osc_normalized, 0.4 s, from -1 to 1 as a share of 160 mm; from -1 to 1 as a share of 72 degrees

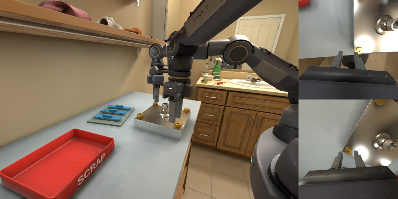R 610 71 87, 0 0 -100, -78 63 0, 34. L 403 219 103, 0 1 -100, 14 -99 -1, 34. Base. Camera 185 593 301, 63 -71 -31, -74 -68 3

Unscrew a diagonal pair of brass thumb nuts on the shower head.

[-0.002, 0.001, -0.001, 0.000, 0.000, 0.000, 0.38, 0.052, -0.222, -0.091, 0.001, -0.003, -0.301, 0.38, 0.000, 0.000, 0.000]
